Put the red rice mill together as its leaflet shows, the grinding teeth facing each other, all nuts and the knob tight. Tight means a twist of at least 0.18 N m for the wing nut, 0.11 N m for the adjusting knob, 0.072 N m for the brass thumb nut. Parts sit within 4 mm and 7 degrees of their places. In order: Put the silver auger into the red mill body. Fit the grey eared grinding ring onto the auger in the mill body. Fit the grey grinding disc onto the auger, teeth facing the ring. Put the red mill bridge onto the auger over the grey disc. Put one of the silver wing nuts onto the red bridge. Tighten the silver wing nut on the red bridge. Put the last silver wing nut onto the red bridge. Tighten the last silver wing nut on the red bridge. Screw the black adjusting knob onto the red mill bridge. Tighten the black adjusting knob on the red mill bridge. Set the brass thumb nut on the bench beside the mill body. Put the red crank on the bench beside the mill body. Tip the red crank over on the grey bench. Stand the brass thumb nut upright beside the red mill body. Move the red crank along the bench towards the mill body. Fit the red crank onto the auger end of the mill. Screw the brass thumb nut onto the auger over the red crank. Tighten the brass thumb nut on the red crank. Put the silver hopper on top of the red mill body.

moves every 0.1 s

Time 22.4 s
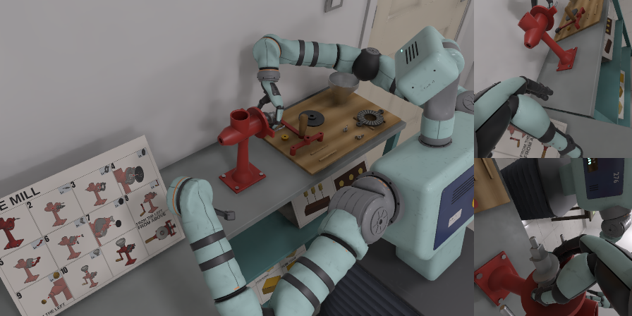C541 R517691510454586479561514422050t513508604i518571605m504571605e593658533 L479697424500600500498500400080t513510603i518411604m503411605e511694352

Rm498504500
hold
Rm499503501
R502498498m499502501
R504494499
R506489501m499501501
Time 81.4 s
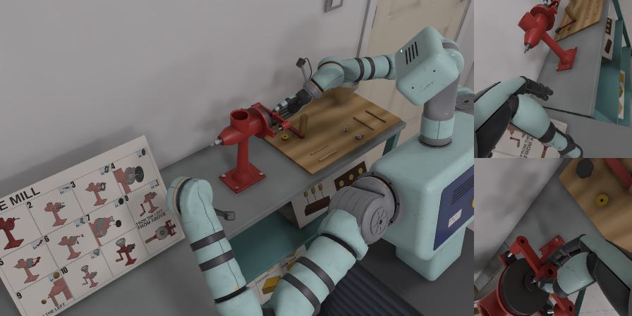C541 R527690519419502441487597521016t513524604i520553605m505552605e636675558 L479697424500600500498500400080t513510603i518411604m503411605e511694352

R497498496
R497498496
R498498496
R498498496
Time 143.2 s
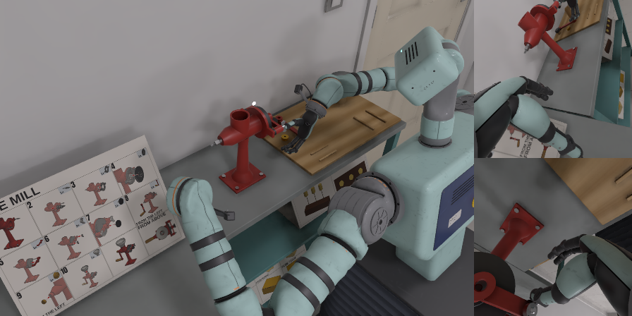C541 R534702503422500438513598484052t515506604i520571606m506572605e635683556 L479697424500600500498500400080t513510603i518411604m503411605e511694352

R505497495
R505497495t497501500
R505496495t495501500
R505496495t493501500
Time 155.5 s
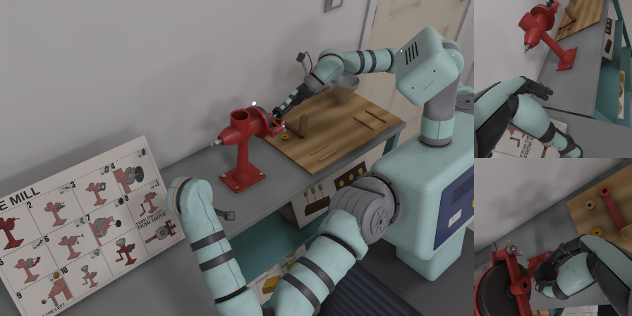C541 R530692524432522430481587546026t513519604i520558605m505558605e638670558 L479697424500600500498500400080t513510603i518411604m503411605e511694352

R501495493485508505500
R501496495485509505500
R502498496488507504500
R502499497492504503500t501515496m500495499
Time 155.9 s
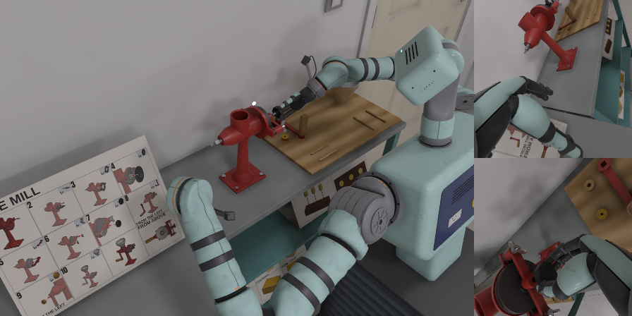C541 R530690522422502437479594528026t513519604i520558605m505558605e641677558 L479697424500600500498500400080t513510603i518411604m503411605e511694352

R501498498496502502500
hold
hold
hold
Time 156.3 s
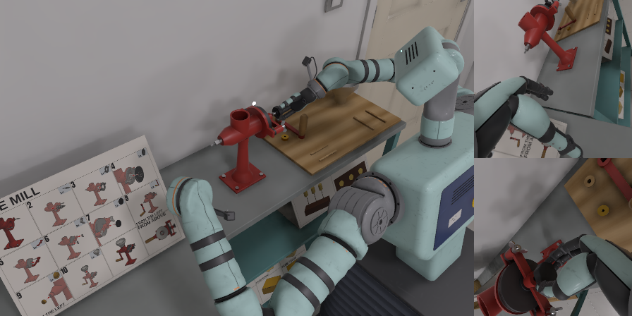C541 R530690522421499438478594527026t513519604i520558605m505558605e641679558 L479697424500600500498500400080t513510603i518411604m503411605e511694352

R501499499501501499500
R500500498502503498500
R499500496502503498500
R499499496501502498500
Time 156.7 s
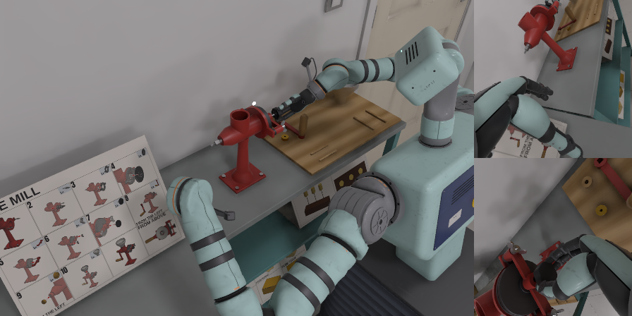C541 R529691521419503441482594529026t513519604i520558605m505558605e640677558 L479697424500600500498500400080t513510603i518411604m503411605e511694352

R499498497501501499500
R499498497
R499499497
R498499497
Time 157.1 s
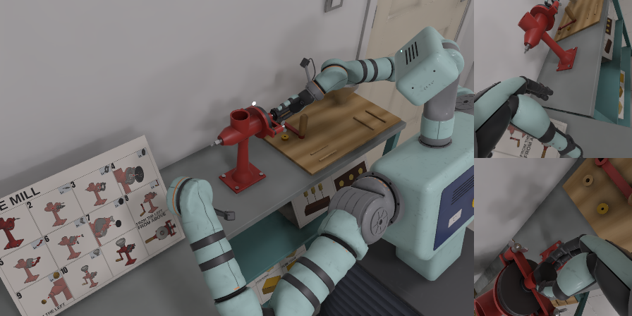C541 R528691520419504441483594530026t513519604i520558605m505558605e638677558 L479697424500600500498500400080t513510603i518411604m503411605e511694352

R498498498t500515496
R498498498
R499499498
R500499498
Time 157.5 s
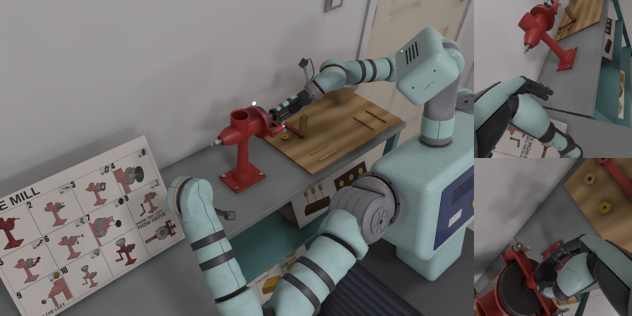C541 R527691519419504441482594530026t512519604i520558605m505558605e637677558 L479697424500600500498500400080t513510603i518411604m503411605e511694352

hold
hold
R499500499499497501500t500508499i500495499m500497499
R498502499498495503500t500501500i500500501m500499500
R498504500t500499500i500501500m500501500
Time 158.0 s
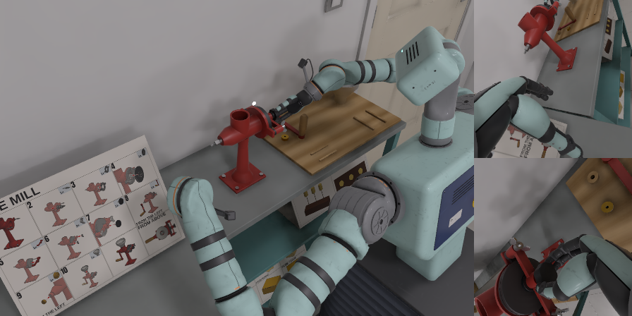C541 R527691519421501438479594528028t512517604i520557606m505557605e637678557 L479697424500600500498500400080t513510603i518411604m503411605e511694352

R497506500t500499500i500503500m500503500
R497507501i500503499m500504500
R498507502t500502500i500504500m500504500
R497506504t501500500i500510500m500509500
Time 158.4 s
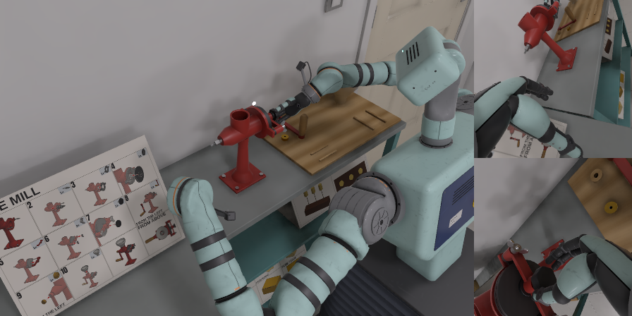C541 R526693520422500438478594527041t511507604i520560605m505561605e636680557 L479697424500600500498500400080t513510603i518411604m503411605e511694352

R494505507t502497500i500513500m500513500
R493506508
R494508507t503503500
R496510505
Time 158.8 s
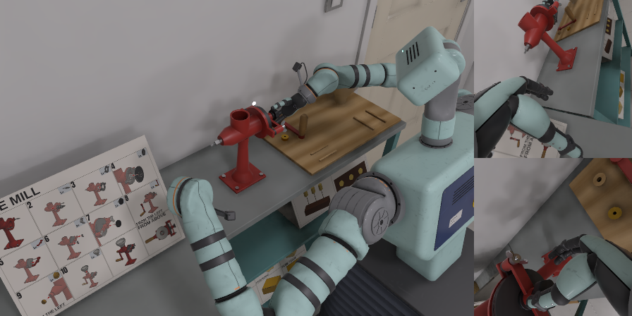C541 R523696523422500438478594527062t515498604i520573605m505573605e635682556 L479697424500600500498500400080t513510603i518411604m503411605e511694352

R498511503t498507500
R500510499t495508500
R503509496t493507500
R505507494t491506500
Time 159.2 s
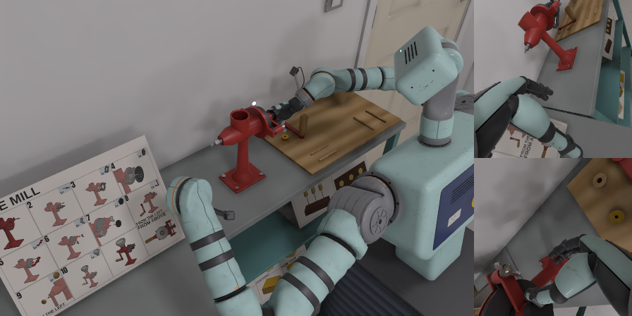C541 R522701524422500438479594527056t521505604i520573605m505574605e635684556 L479697424500600500498500400080t513510603i518411604m503411605e511694352

R506504492
R507501490t489500500
R508499490t490496500
R507495490t491492500
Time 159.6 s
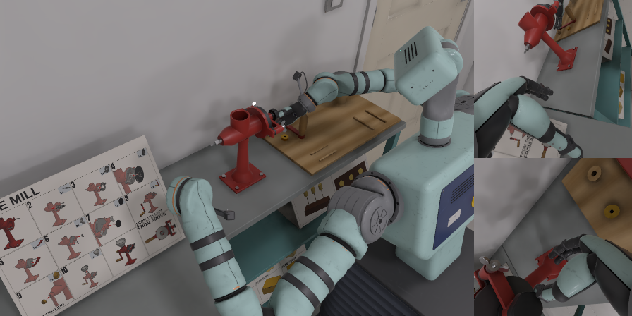C541 R525703521422500438479594527047t511514604i520573605m505574605e636685556 L479697424500600500498500400080t513510603i518411604m503411605e511694352

R506492492t495489500
R505491494t499488500
R503490497t502488499
R501489499t505491499
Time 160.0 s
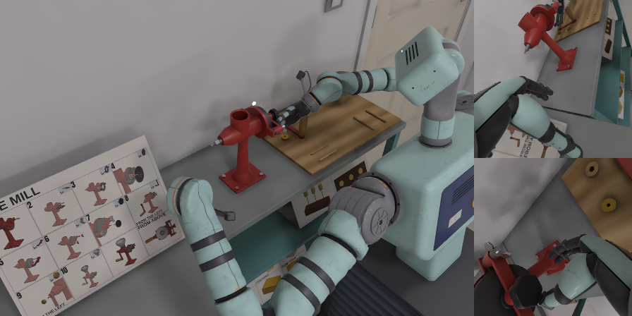C541 R526700518422500438479594527056t504504604i520573605m505574605e637684556 L479697424500600500498500400080t513510603i518411604m503411605e511694352

R499489502t507494500
R498491504t509497500
R497493506t509500501
R496495507t510502501
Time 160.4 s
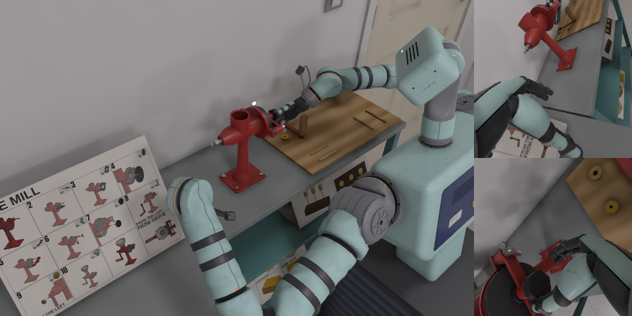C541 R525696519422500438478594528064t508497603i520573605m505574605e636682557 L479697424500600500498500400080t513510603i518411604m503411605e511694352

R495498508t509504501
R495502508t507506501
R495505507t504508501
R497508505t501509501
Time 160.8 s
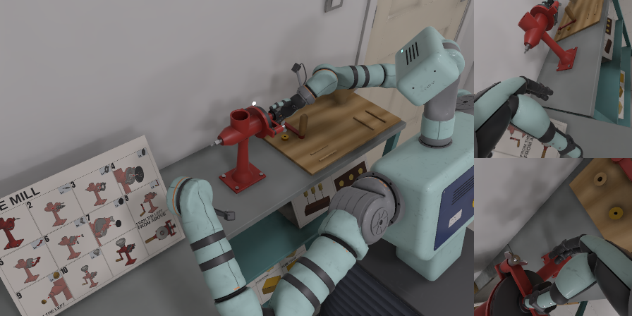C541 R523697523422500438479594527064t518497604i520573605m505574605e634682556 L479697424500600500498500400080t513510603i518411604m503411605e511694352

R499509503t498510501
R502508500t497510500
R504508497t495508500
R505508495t494505500
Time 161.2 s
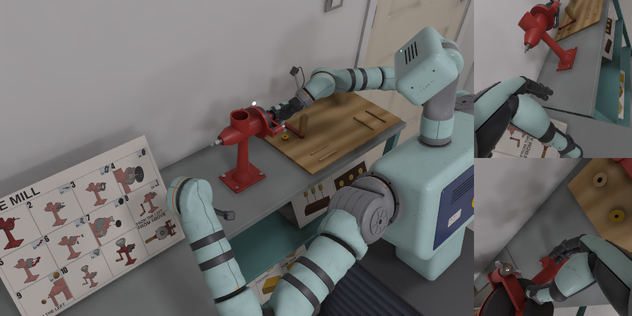C541 R522700524422500438479594527055t521506605i520573605m505574605e635684556 L479697424500600500498500400080t513510603i518411604m503411605e511694352

R506505493t492502500
R507502491t490499500
R507499490t489496500
R507496490t489492499
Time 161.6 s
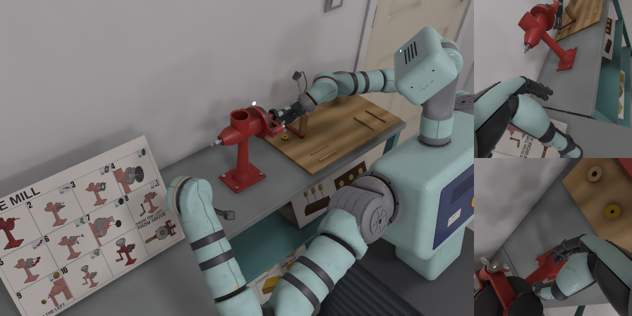C541 R524703521421500438479594527046t515515604i520573605m505574605e636685556 L479697424500600500498500400080t513510603i518411604m503411605e511694352

R507493491t492488499
R505490493t496486499
R503489496t500485500
R501490499t503487500
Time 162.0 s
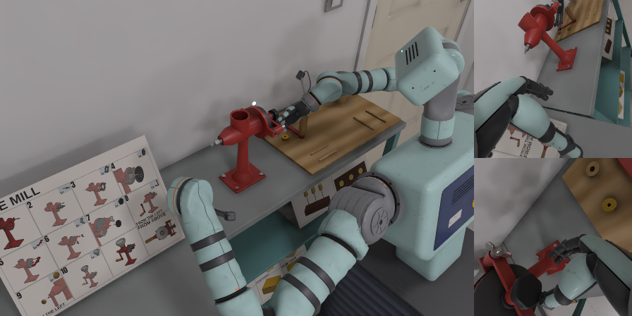C541 R526700518422500438479594527055t504506603i520573605m505574605e637684556 L479697423500600500498500400080t513510603i518411604m503411605e511694352

R499490502t506491500
R498491504t508495500
R497493505t508499501
R496495507t508502501
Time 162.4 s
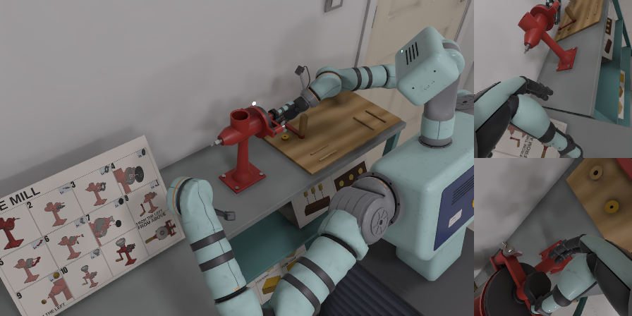C541 R525696519422500438479594527065t508496603i520573605m505574605e636682557 L479697424500600500498500400080t513510603i518411604m503411605e511694352

R495498508t508505501
R496501507t507507501
R496505506t504509501
R497507505t501510500
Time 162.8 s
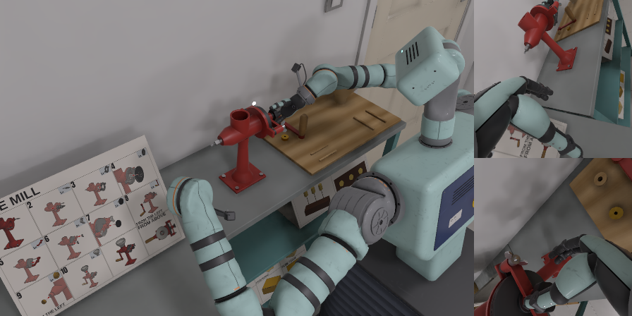C541 R523697523422500438479594527064t518497604i520573605m505574605e634682556 L479697424500600500498500400080t513510603i518411604m503411605e511694352

R499508503t498510500
R502509499t496510500
R503508497t495508500
R503505497t493505500
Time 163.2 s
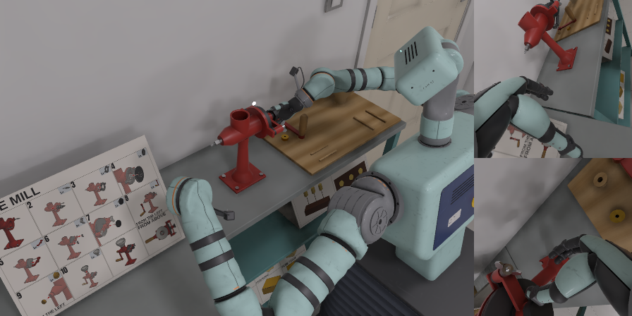C541 R522701524422500438479594527054t520506604i520573605m505574605e634684556 L479697424500600500498500400080t513510603i518411604m503411605e511694352

Rt491503500
Rt491500500
Rt491497500
Rt491495500
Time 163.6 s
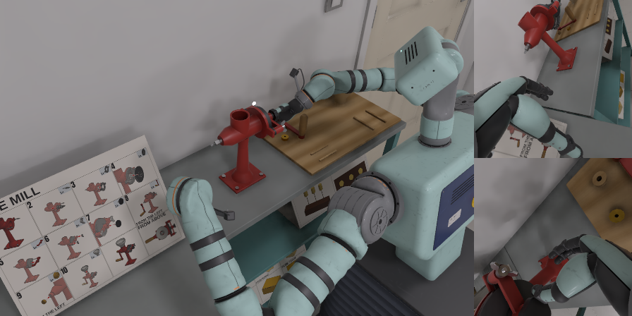C541 R522701523422500438479594527049t515511604i520573605m505574605e634685556 L479697424500600500498500400080t513510603i518411604m503411605e511694352

Rt492493500
Rt493492500
R504499496t494490500
R506501493t495489499
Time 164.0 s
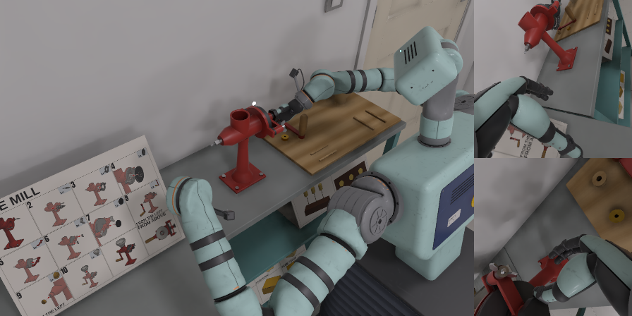C541 R522702523421501438479594527050t512511605i520573605m505574605e635685556 L479697424500600500498500400080t513510603i518411604m503411605e511694352

R507501491t495488499
R508499490t495487498
R508496490t496485498
R507493491t499484498
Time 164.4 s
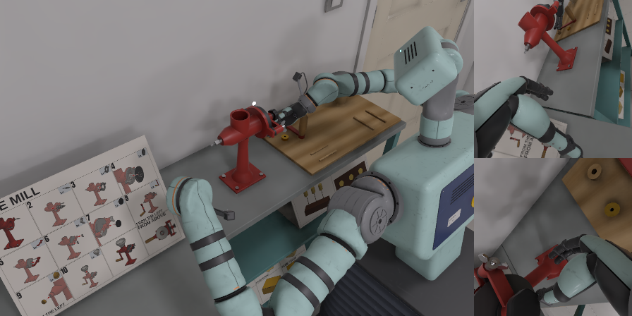C541 R525703520422500438479594527052t506509604i520573605m505574605e636685556 L479697424500600500498500400080t513510603i518411604m503411605e511694352

R506491494t503484498
R504490496t506488499
R502490499t508493499
R500490501t507498500
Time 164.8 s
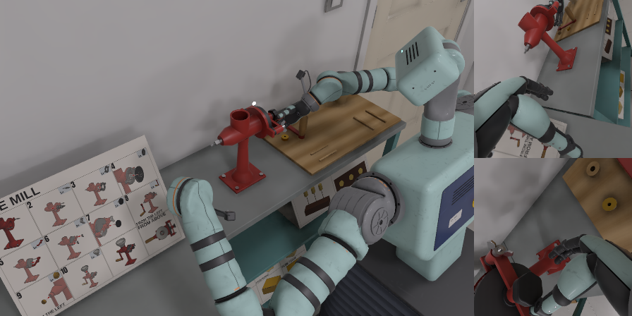C541 R526699518422500438479594528067t508494603i520573605m505574605e637684556 L479697424500600500498500400080t513510603i518411604m503411605e511694352

R499490502t507502501
R498492504t506505501
R497494506t504507501
R495497507t503508501
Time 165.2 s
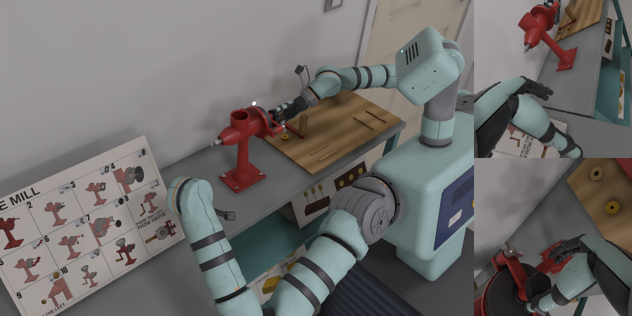C541 R525696519422500438479594527066t513495603i520573605m505574605e636682557 L479697424500600500498500400080t513510603i518411604m503411605e511694352

R495500507t502509501
R495503507t501510500
R496506506t499511500
R498509504t497511500
